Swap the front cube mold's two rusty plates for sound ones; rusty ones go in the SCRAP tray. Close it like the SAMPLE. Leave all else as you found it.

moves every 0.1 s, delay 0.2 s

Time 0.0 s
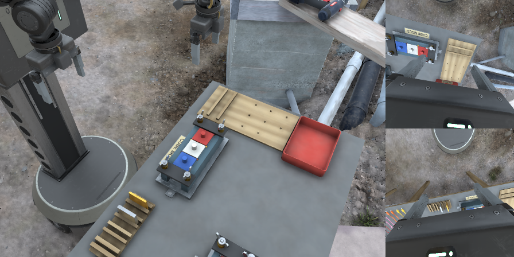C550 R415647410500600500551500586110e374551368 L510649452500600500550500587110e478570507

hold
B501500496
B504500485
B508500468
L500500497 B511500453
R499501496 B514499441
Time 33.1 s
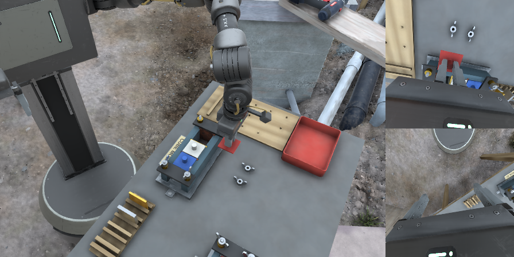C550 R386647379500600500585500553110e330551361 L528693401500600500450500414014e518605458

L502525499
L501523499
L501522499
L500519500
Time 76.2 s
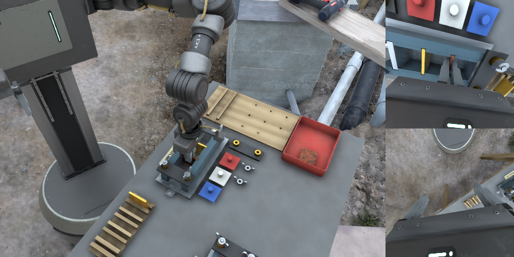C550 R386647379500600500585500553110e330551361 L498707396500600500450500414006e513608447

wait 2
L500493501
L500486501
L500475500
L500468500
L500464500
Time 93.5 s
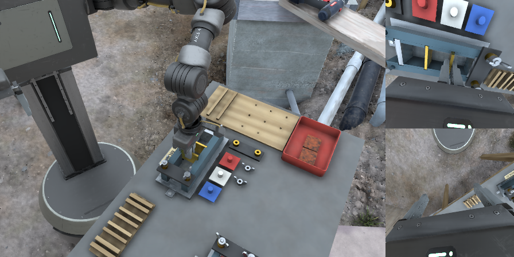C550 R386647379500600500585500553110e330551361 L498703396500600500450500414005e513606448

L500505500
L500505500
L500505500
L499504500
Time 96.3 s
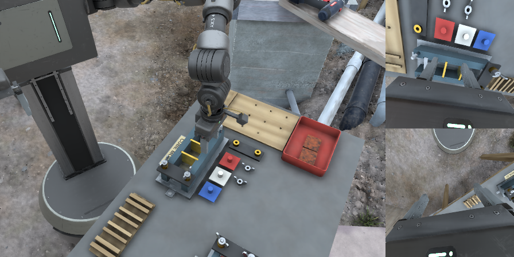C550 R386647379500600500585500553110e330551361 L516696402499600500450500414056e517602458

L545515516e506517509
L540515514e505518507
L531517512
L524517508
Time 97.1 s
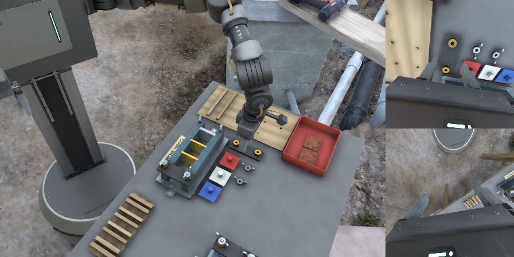C550 R386647379500600500585500553110e330551361 L544708412499600500450500414056e521614463

hold
hold
hold
L500503500
L500507500
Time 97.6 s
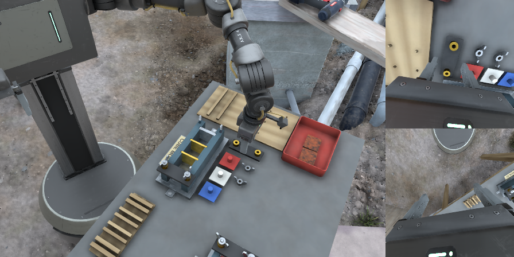C550 R386647379500600500585500553110e330551361 L545711413500600500450500414056e521616463

L500512501
L500515500
L500515500
L500511500
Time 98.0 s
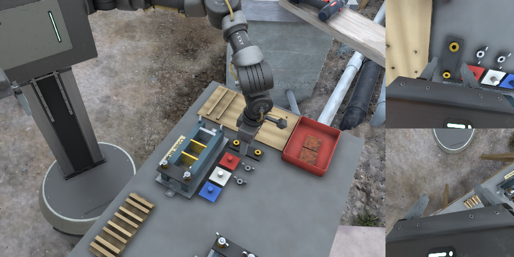C550 R386647379500600500585500553110e330551361 L545713413500600500450500414056e521618463

L500505500
hold
hold
L500500501500500500460
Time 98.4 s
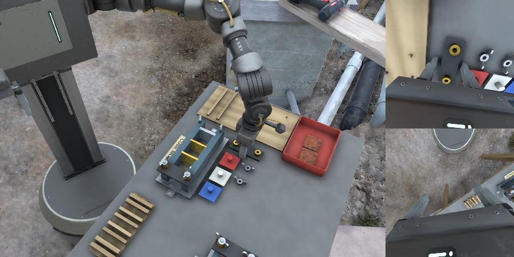C550 R386647379500600500585500553110e330551361 L545718413500600500450500414056e521620462

L500500501500500500460
L500500500500500500460
L500500500500500500460
L500499500500500500490
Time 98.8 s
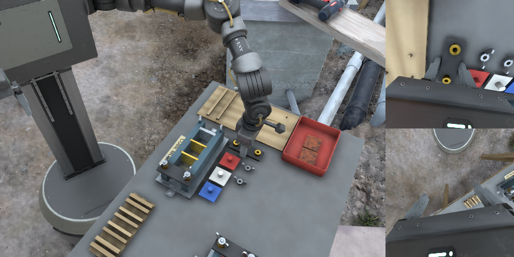C550 R386647379500600500585500553110e330551361 L545718413500600500450500414040e521621462

L500499500500500500490
L500499500500500500490
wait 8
L500493500
L500486500
L499477500
L498470501
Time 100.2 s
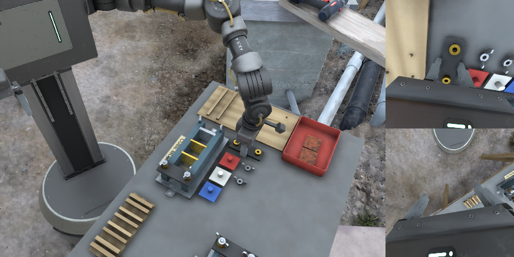C550 R386647379500600500585500553110e330551361 L545717413500600500450500414040e521620462

L497467501
L496466502
L494466503
L492465503
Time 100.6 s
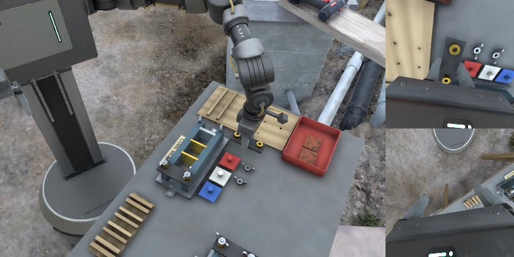C550 R386647379500600500585500553110e330551361 L545707413500600500450500414040e521614465

L488466504
L484468506
L478472509e500479516
L471478512e500479518
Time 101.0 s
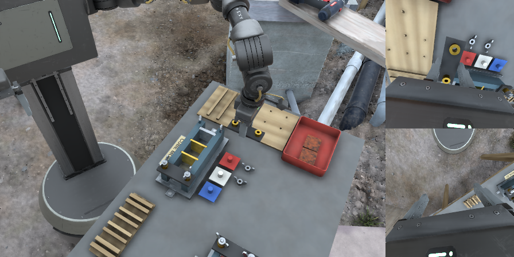C550 R386647379500600500585500553110e330551361 L542694414500600500450500414040e522607469

L464488514e501485520
L461499516e502495518
L460509515e503503514
L463514514e503507510
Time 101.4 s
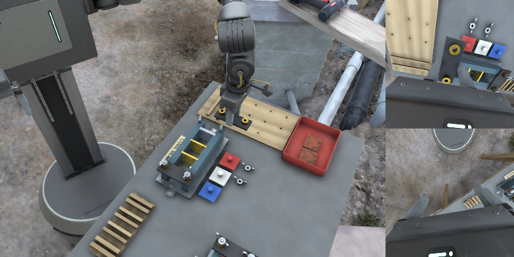C550 R386647379500600500585500553110e330551361 L529686419500600500450500414040e522599476

L471514511e503508507
L481511508e502507504
L490505504e501503502
hold
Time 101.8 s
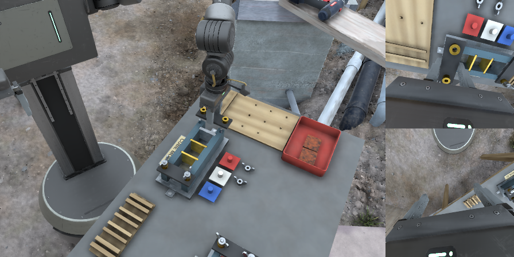C550 R386647379500600500585500553110e330551361 L517690424500600500450500414040e523601481

L499499500
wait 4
L500500500
L501501500
L501503501
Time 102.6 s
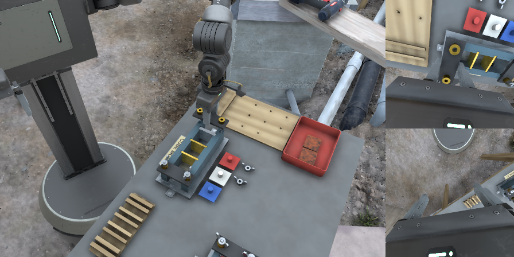C550 R386647379500600500585500553110e330551361 L514692425500600500450500414040e523602481

L501504501
L500505501
L499505500
L499505500
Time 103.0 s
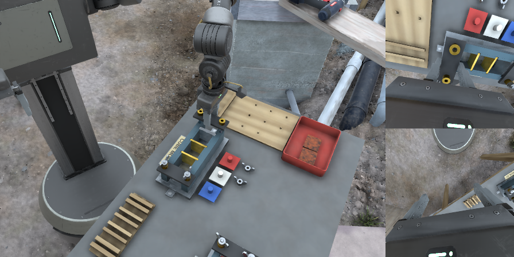C550 R386647379500600500585500553110e330551361 L515693425500600500450500414040e524603481

L500504500
L500504500
L500504500
L500505500
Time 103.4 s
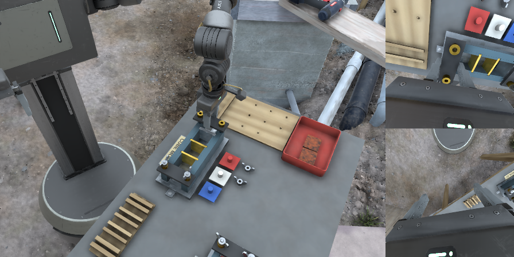C550 R386647379500600500585500553110e330551361 L515696425500600500450500414040e524604480

L500505501
L499504501
L499504500
L500504500
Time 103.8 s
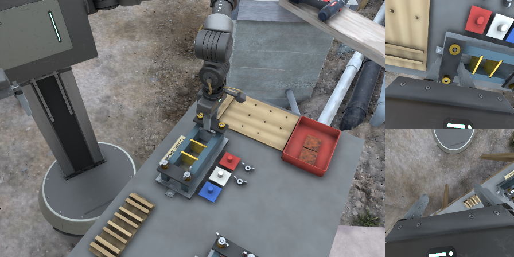C550 R386647379500600500585500553110e330551361 L515698425500600500450500414040e524606480

L500505500
L500504500
L500505500
L500503500
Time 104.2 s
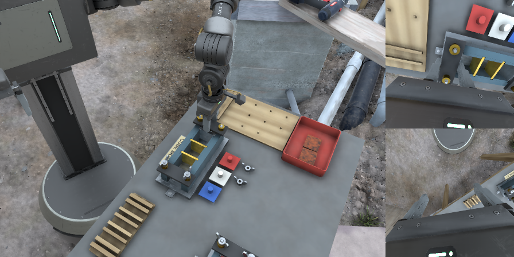C550 R386647379500600500585500553110e330551361 L515701425500600500450500414040e524607480

hold
L499500500500500500517
hold
hold
hold
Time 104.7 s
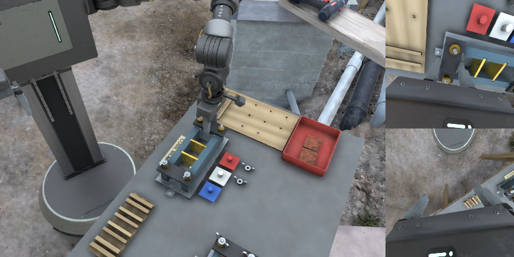C550 R386647379500600500585500553110e330551361 L515702425500600500450500414040e524608479

hold
hold
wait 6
L501494500
L501487499
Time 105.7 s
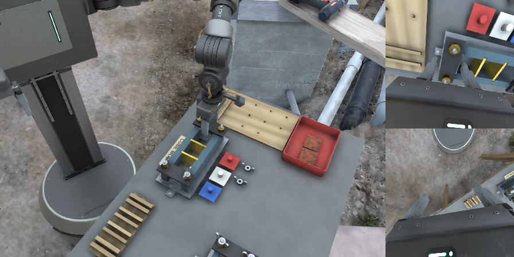C550 R386647379500600500585500553110e330551361 L514702425500600500450500414057e524608479

L500476493e497484497
L499471486
L499475474
L499486463500500500478
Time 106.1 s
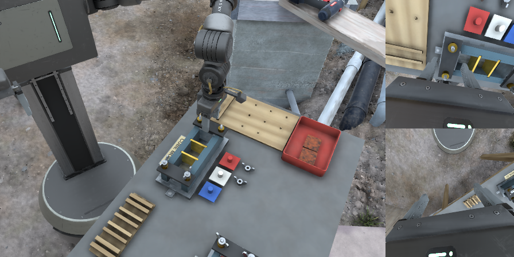C550 R386647379500600500585500553110e330551361 L515697424500600500450500414057e524605479

L500500455
L500510452
L500518450
L499522450
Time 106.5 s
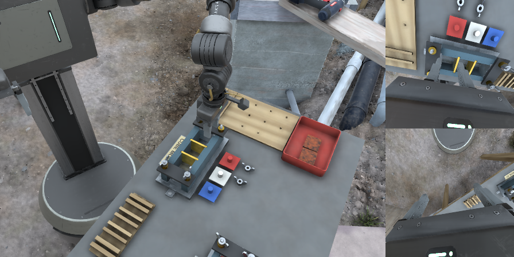C550 R386647379500600500585500553110e330551361 L514692408500600500450500414035e520601468

L499525449
L499525450
L500524453
L500521459
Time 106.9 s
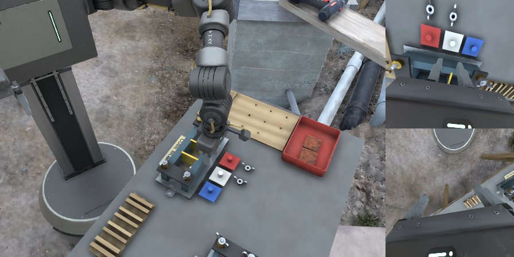C550 R386647379500600500585500553110e330551361 L514700388499600500450500414035e513607447

L500516471
L500511482
L501506492
hold
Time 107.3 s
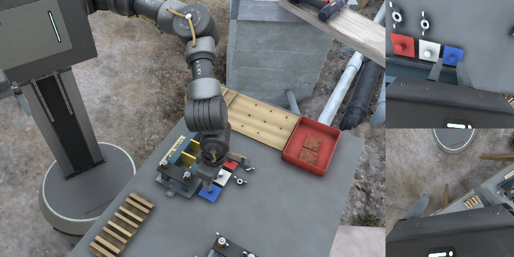C550 R386647379500600500585500553110e330551361 L514708374499600500450500414035e502615431

hold
hold
hold
L500505500
L501511501500500499500
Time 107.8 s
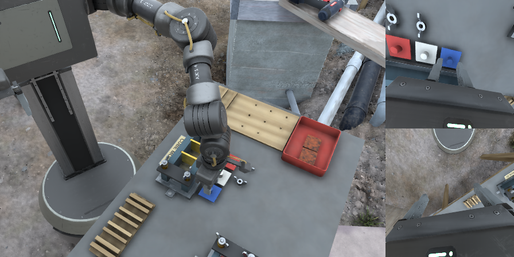C550 R386647379500600500585500553110e330551361 L514709372500600500450500414035e500617428

L501515501
L500514501
L500510500
hold
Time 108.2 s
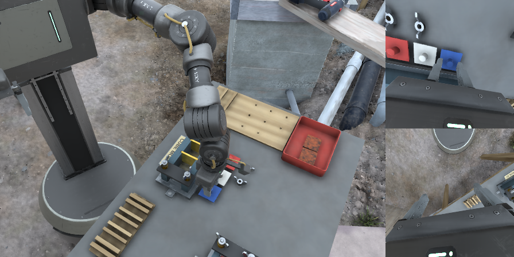C550 R386647379500600500585500553110e330551361 L514712372500600500450500414035e500619428

L500500500
L499499501500500500466
hold
hold
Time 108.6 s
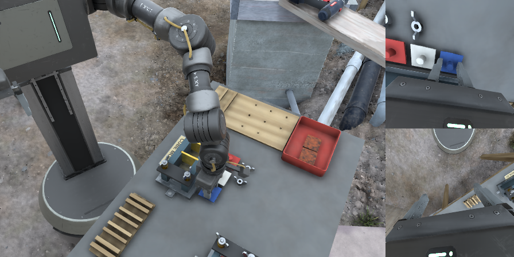C550 R386647379500600500585500553110e330551361 L514715372501600500450500414035e500621427

hold
hold
hold
L500494500
L500486500e501486501
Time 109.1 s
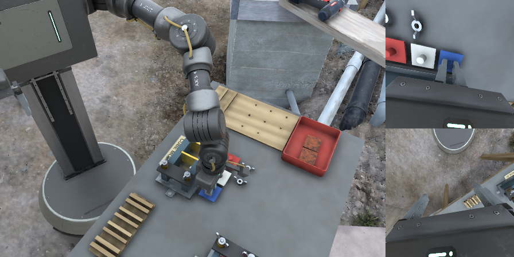C550 R386647379500600500585500553110e330551361 L514715372500600500450500414014e500621428

L500474500
L499466502
L497461503
L496460504
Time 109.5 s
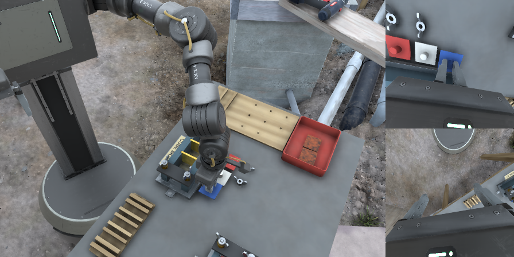C550 R386647379500600500585500553110e330551361 L514708372501600500450500414014e500616428

L494459506
L490459509
L483462515
L476469521e508470522
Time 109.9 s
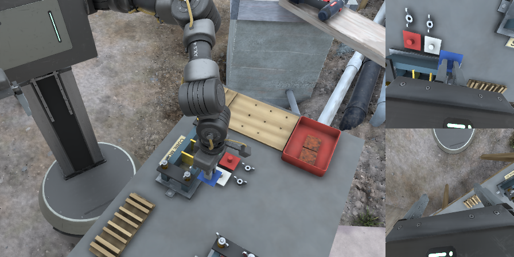C550 R386647379500600500585500553110e330551361 L512692374501600500450500414014e502606432

L470484528e511477525
L467500531501500501500e512490522
L471515527e512505515
L480524519e509512508
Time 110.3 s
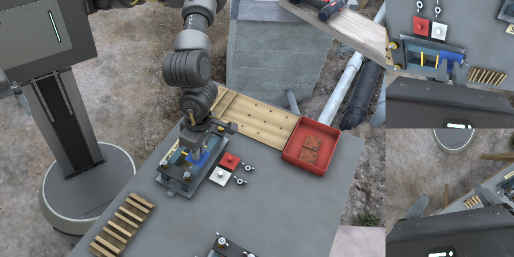C550 R386647379500600500585500553110e330551361 L502682383501600500450500414014e505594440

L489528510
L495527504
L498523501
L500518500
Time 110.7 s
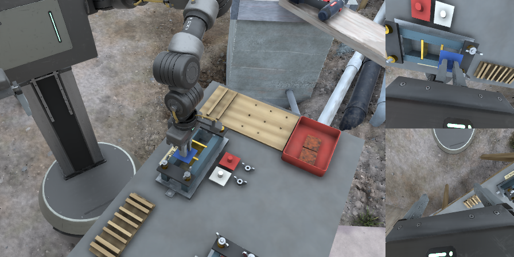C550 R386647379500600500585500553110e330551361 L495690390500600500450500414014e509598444

L500510500
hold
hold
hold
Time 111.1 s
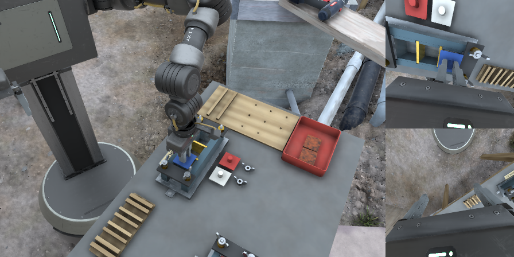C550 R386647379500600500585500553110e330551361 L495697390500600500450500414014e510603443

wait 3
L500501500
L500502500
L500503500
L500504500
L500504500
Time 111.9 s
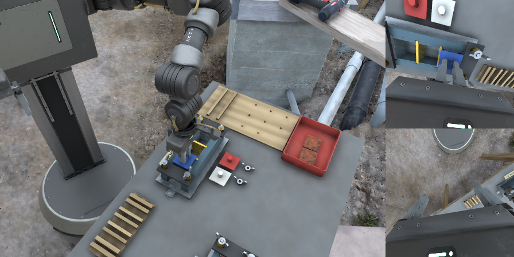C550 R386647379500600500585500553110e330551361 L495698390500600500450500414014e510603443

L500504500
L500504500
L500504501
L500503501
